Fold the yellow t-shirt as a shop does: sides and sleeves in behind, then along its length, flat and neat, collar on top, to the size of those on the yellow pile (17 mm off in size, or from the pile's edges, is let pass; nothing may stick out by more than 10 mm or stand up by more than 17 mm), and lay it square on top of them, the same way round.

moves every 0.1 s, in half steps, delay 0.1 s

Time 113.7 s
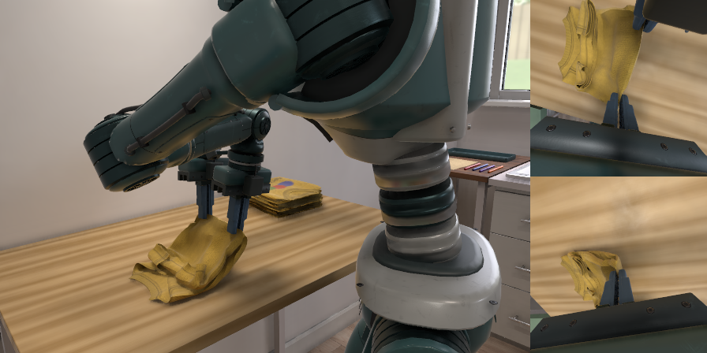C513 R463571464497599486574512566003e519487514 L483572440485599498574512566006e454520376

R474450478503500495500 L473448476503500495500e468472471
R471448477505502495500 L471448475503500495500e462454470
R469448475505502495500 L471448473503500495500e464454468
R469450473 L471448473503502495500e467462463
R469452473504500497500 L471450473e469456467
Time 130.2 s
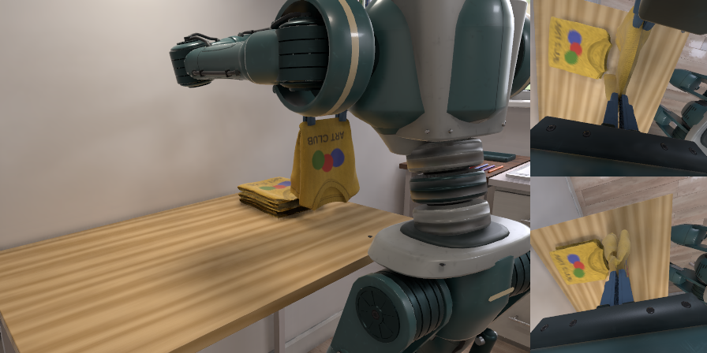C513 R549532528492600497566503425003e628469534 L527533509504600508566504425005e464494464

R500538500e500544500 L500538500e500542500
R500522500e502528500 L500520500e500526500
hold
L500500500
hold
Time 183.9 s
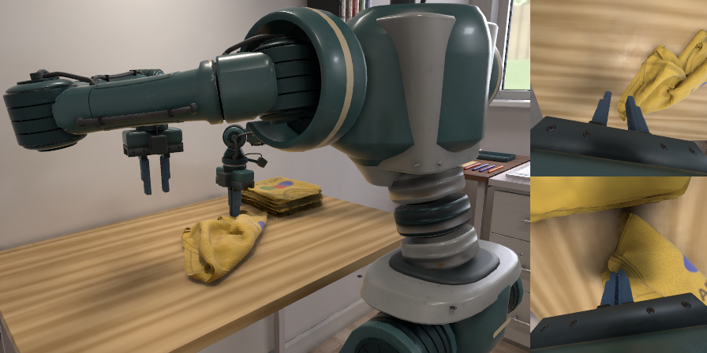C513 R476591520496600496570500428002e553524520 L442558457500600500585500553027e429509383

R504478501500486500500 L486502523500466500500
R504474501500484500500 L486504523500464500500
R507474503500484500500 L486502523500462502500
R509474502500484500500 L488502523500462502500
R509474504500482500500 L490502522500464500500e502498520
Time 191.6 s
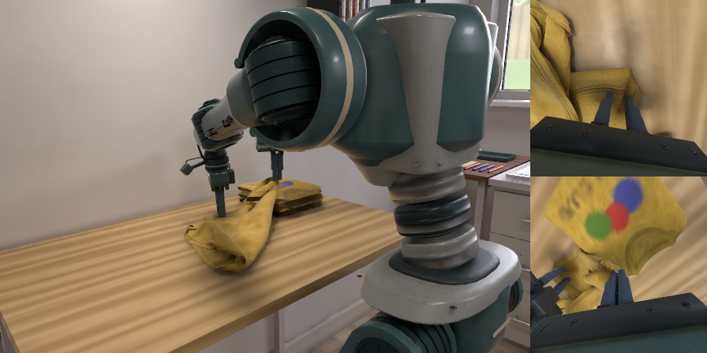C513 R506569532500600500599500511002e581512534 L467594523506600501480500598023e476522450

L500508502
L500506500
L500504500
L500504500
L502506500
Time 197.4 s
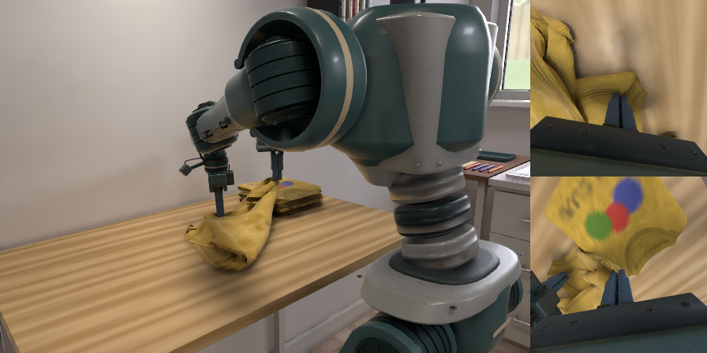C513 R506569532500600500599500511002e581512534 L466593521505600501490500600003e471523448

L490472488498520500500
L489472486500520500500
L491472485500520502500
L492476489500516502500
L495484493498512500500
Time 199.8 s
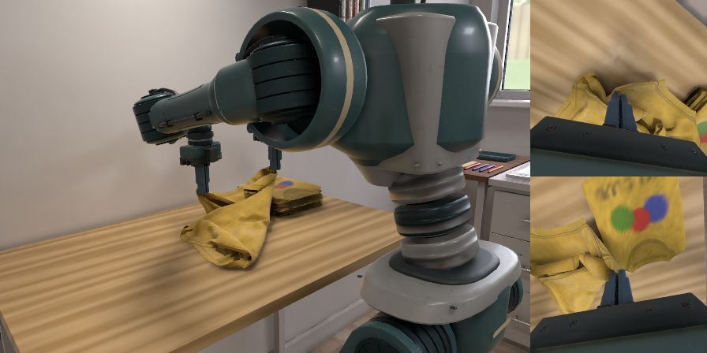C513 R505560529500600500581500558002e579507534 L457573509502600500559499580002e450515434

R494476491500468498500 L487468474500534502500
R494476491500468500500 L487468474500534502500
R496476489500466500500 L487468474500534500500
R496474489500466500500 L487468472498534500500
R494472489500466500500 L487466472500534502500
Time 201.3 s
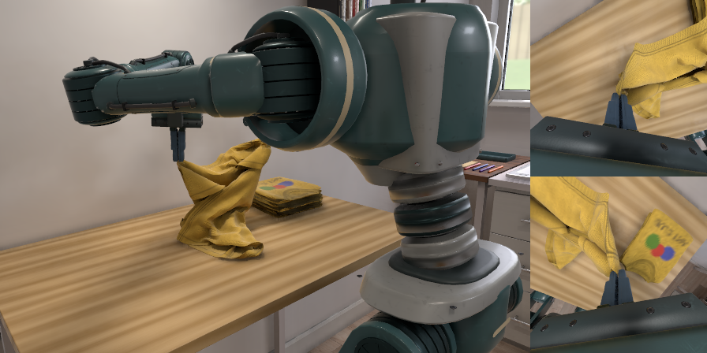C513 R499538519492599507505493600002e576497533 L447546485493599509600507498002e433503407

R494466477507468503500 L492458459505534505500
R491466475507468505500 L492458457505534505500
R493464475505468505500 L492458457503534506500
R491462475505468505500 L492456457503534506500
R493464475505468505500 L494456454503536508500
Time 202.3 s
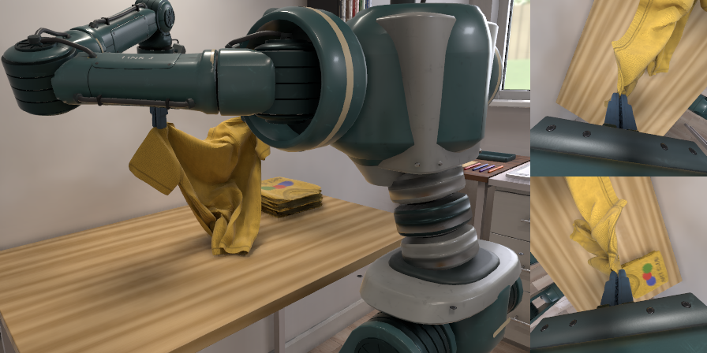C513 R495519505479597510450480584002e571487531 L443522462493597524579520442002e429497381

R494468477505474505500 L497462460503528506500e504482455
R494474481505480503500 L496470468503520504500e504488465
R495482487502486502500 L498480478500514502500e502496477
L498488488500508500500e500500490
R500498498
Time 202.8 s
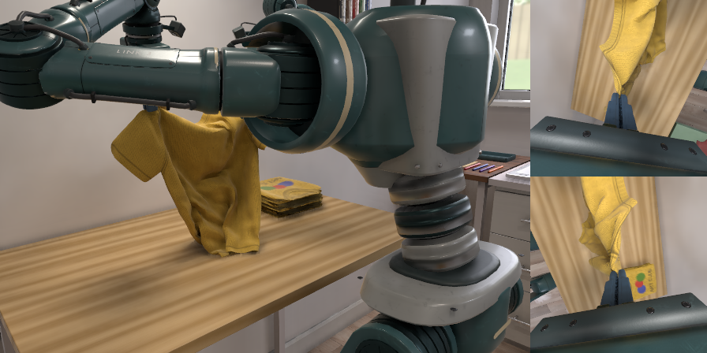C513 R494512500474596509436476573002e570485530 L443514454495596527565524428002e429494373

hold
hold
hold
hold
B494501500
B484502500
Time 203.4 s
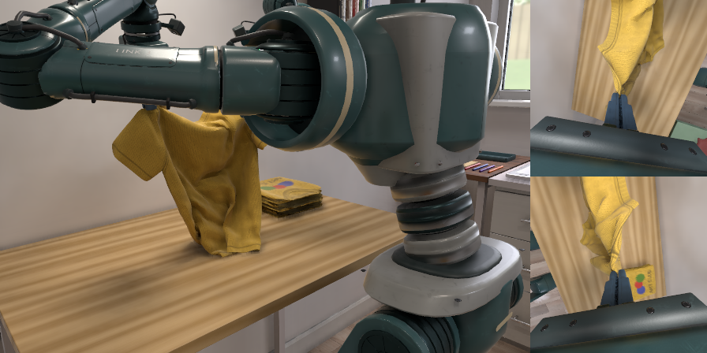C513 R494513499474596509436476573002e570485530 L443514453495596527565524428002e430494373

B472504500
L503498495502500502500 B461505500
L502498498 B451507500
B444508501
B438509501
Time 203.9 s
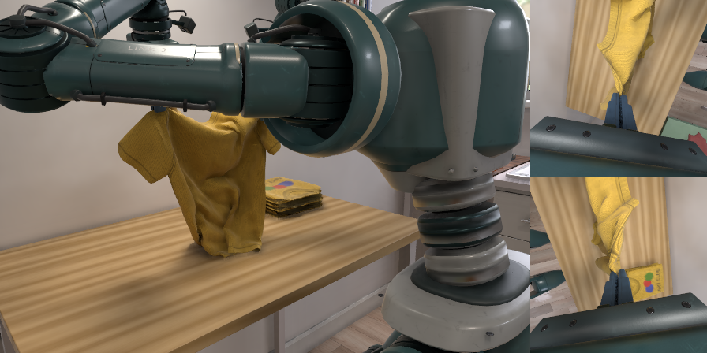C513 R504513484474596508436476573002e582485512 L453514438495596527565524428002e441494355

B434509500
B432509500
B432509500
B434509501
B438509501
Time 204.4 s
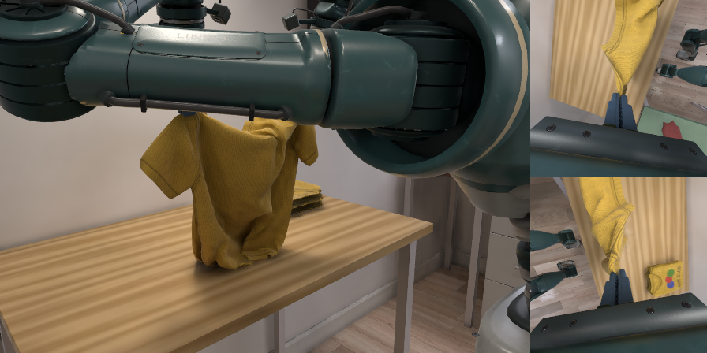C513 R524512455474596509436476573002e601485483 L472514409495596528565524428002e461494325

B445508500
B454507500
B463505500
B474504500
B485502500
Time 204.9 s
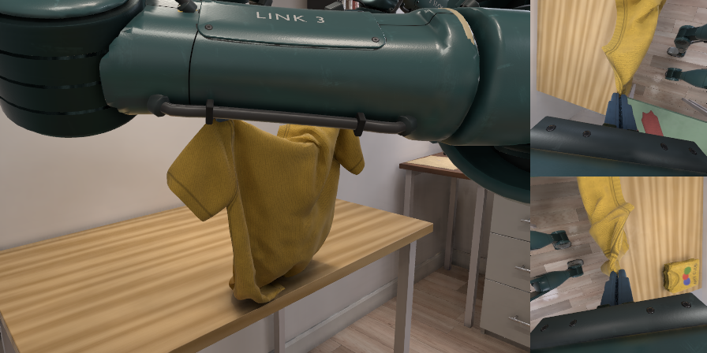C513 R537512433474596509436476573002e614485463 L486514387495596528565525428002e474494306

hold
hold
hold
hold
hold
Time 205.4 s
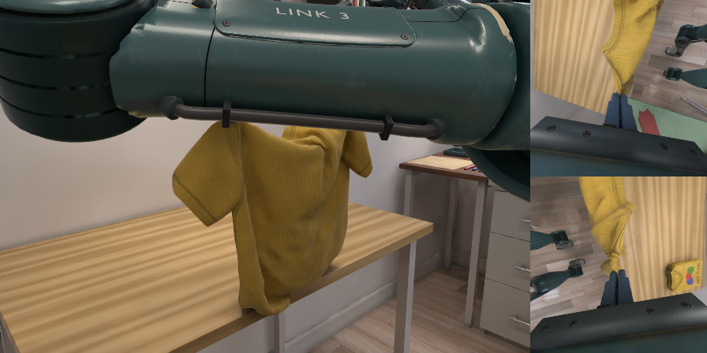C513 R538513432474596509436476573002e614485462 L487514386495596528565524428002e474494305

hold
hold
hold
hold
hold
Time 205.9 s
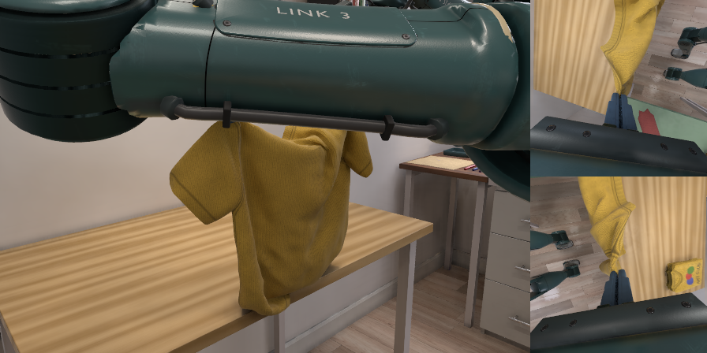C513 R539512431474596509436476573002e614485462 L487514385495596528565524428002e474494305

hold
hold
hold
hold
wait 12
R504494497 L502494498
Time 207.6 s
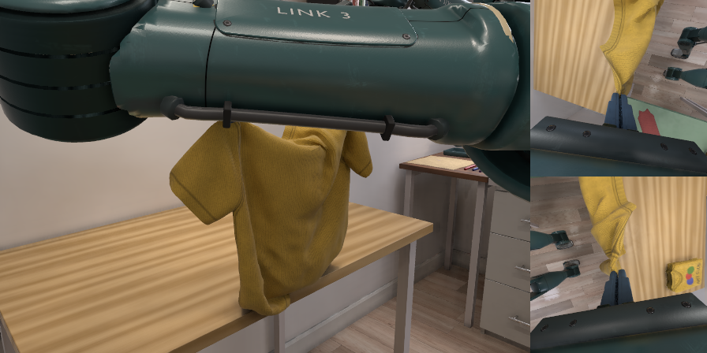C513 R539512431474596509436476573002e614485462 L487514385495596528565524428002e474494305

R507488495502500502500 L501488494500502502500
R513480492 L504482487
R514478489505500503500 L507478482503502504500
R518478488505500503500 L509476480505500503500
R520480488505500503500 L508478478505500503500
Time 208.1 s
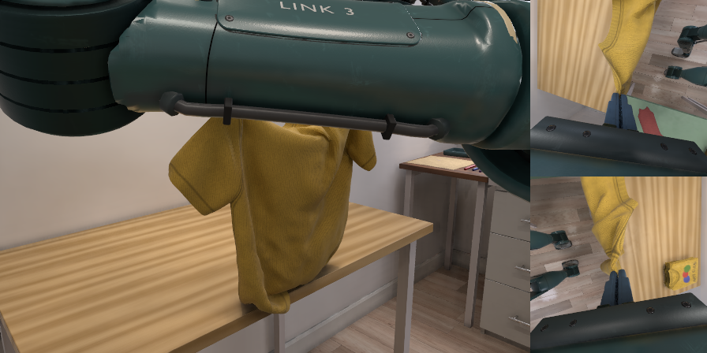C513 R542508429472595511436473572002e616482462 L488509382493595530564527428002e475493302

R520482488505498503500 L508484478503500504500
R520488488505498503500 L508488478503500506500
R518492488505500503500 L506492479505500505500
R519496490505500505500 L506496479505500503500
R519498490505500505500 L507500480505500503500
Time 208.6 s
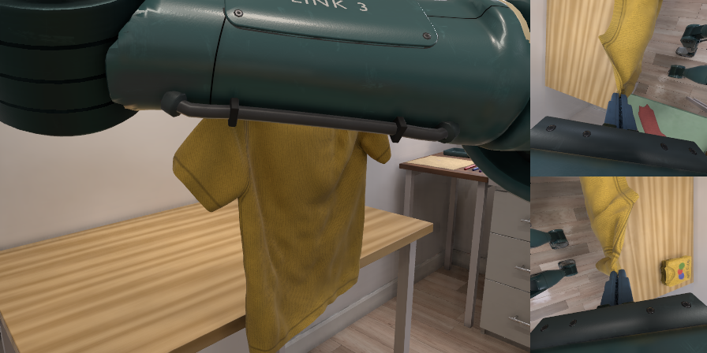C513 R547505426468594515437467571002e619480462 L490506376489594533563532429002e476493297

R519504490505500505500 L507504482505500505500
R516514489505500503500 L509514484505500505500
R514526487505500503500 L511526484507500505500
R510534488505500505500 L508534488507500505500
R507536493505500505500 L505536493505500505500
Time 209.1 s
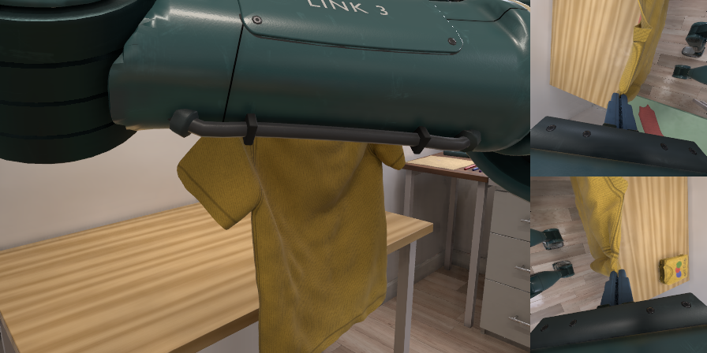C513 R551509423464591520439461569002e621482463 L493511372485591538561539431002e478495289

R504538497505500505500 L504536497505500503500
R500538500505500503500 L500536500505500503500
R498536502505498503500 L496538503505502503500
R497538505505500503500 L494540503505502505500
R495540507505500505500 L493540507505500505500
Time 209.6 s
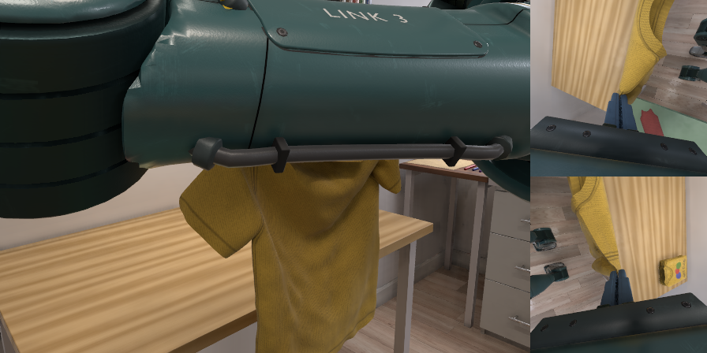C513 R550519424461589524440456567002e622486464 L492521372482589542559544433002e480498282

R494542509 L492540510
R490544512503500504500 L490544512505500503500
R488544514505500503500 L486544513505500503500
R488538512505500503500 L486540513505500503500
R488534512503498504500 L486532515503500504500
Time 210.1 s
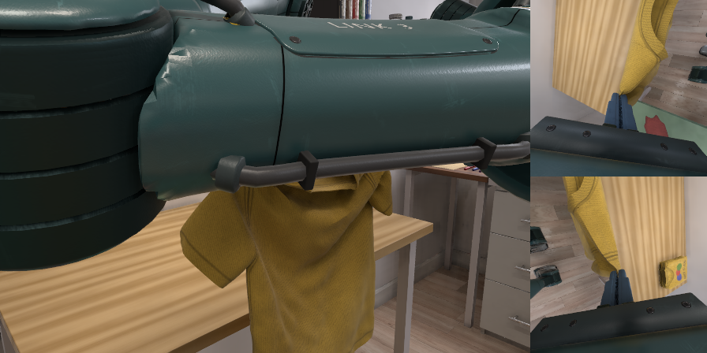C513 R548530427458587527442452566002e622493466 L490532375479587545558548434002e481501280

R490528512 L490526512503500504500
R494518509502500502500 L494518509
R497508505 L496510503
L498504500
hold
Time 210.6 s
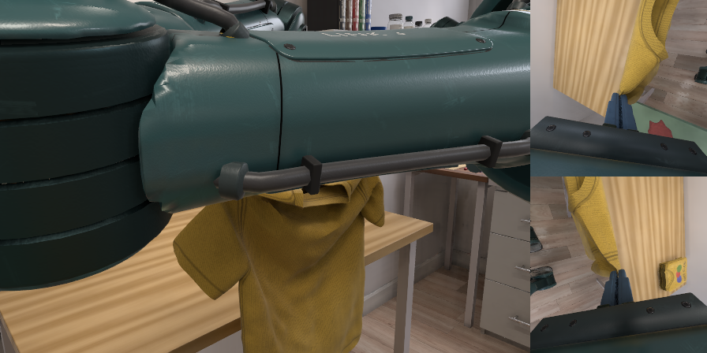C513 R546535429457586528442450565002e623496466 L488536377478586546557550435002e481503280

R500500500
hold
hold
hold
hold
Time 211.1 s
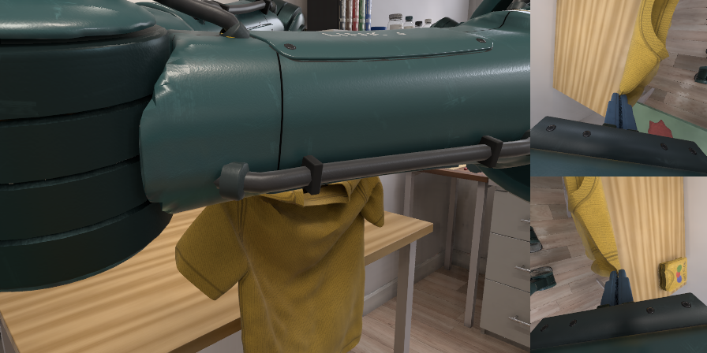C513 R546535429457586528442450565002e623496466 L488536377478586546558550435002e481503280

hold
hold
hold
hold
hold
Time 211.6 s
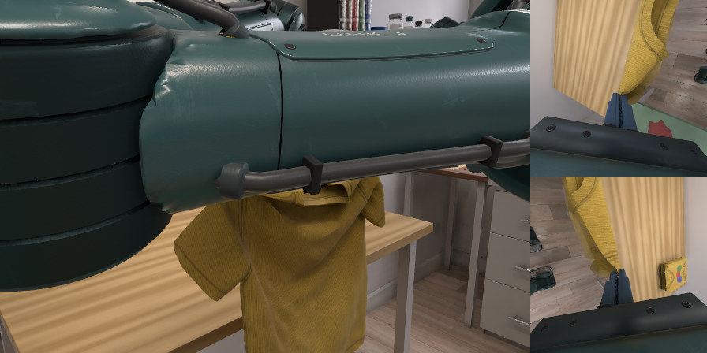C513 R546535429457586528442450565002e623496466 L488536377478586546557550435002e481503280

hold
hold
hold
hold
hold
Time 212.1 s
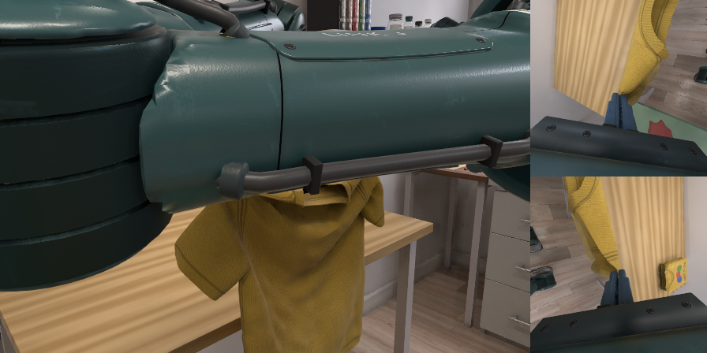C513 R546535429457586528442450565002e623496466 L488536377478586546557550435002e481503280

hold
hold
hold
hold
hold
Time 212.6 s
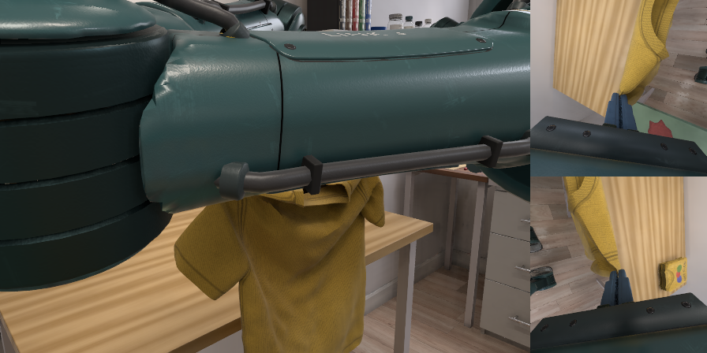C513 R546535429457586528442450565002e623496466 L488536377478586546558550435002e481503280

hold
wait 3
R497506505498500500500 L497506505
R492514510496500499500 L492514512495500497500
R487524519493500493500 L488524521493500493500
R482530526490500492500 L482530526490500492500
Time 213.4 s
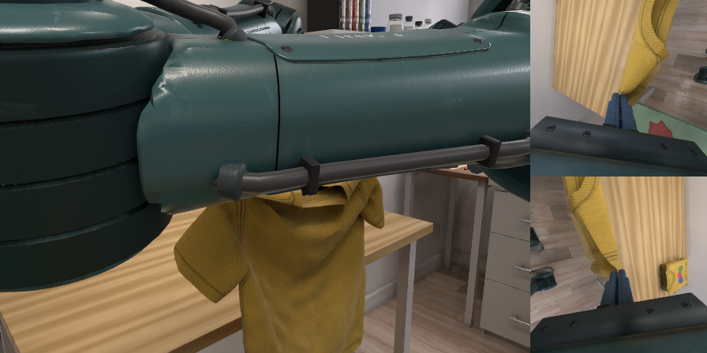C513 R545537430458587526442452566002e623498466 L487538379479587544558547434002e480504283

R479536528488500490500 L479534528488500490500e485506537
R477536531488500490500 L479534530488500490500
R477536531488500490500 L478534533488500490500
R475536531488500490500 L475534531488500490500
R473534531488500488500 L473534531488500490500
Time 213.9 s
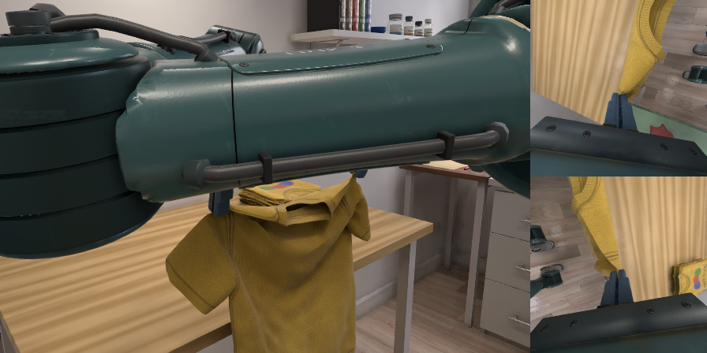C513 R540546438466593516438465570002e623502466 L481547386488593535562535430002e476506295

R473532531488500488500 L473532531488500488500
R471530532488500490500 L471530532488500488500
R472530534488500490500 L472528534488500490500
R470530534488500490500 L470530534488498490500
R470528534488500490500 L470528534488498490500
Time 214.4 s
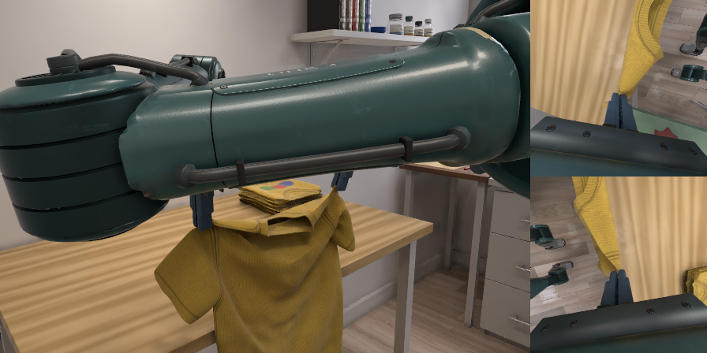C513 R532554446476597505435480574002e616506464 L474556395497597524565520426002e474510308

R468528534488500490500 L468528534488500490500
R468526536488500490500 L468526536488500490500
R468524536490500490500 L470524536488500490500
R470522534490500490500 L472520534488500492500
R476516527492500491500 L476514527491500494500
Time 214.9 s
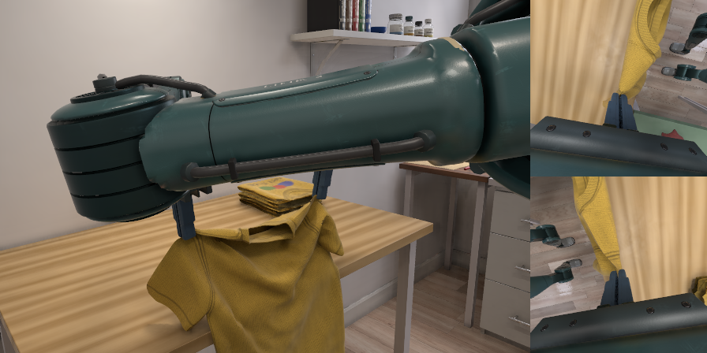C513 R524561455486599494434495575002e606509460 L466563404507599513566505425002e475512324

R485512519495500495500 L483510517495500495500
R492504510 L491506508
hold
hold
hold
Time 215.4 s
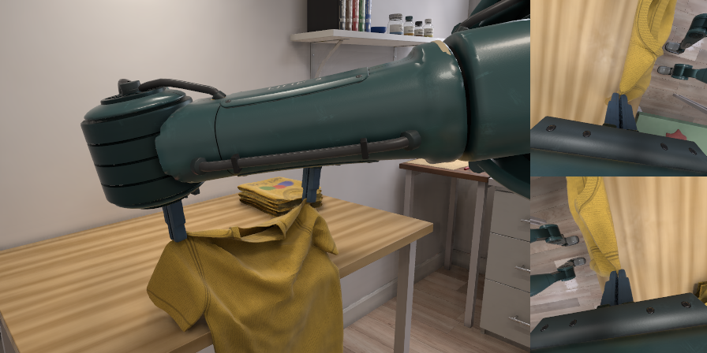C513 R521563458489599491434500575002e602509458 L463565407510599510566501425002e476512329

R500500500
hold
hold
B504500500
B513500500
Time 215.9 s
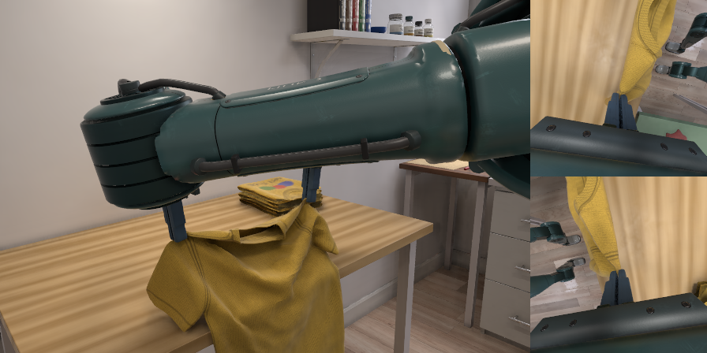C513 R521563458489599491434499575002e602509459 L463565407510599510566501425002e476512329

B525500500
L498502502498500498500 B538500499
L498502502e499492504 B549500499
B557500499
B563500499
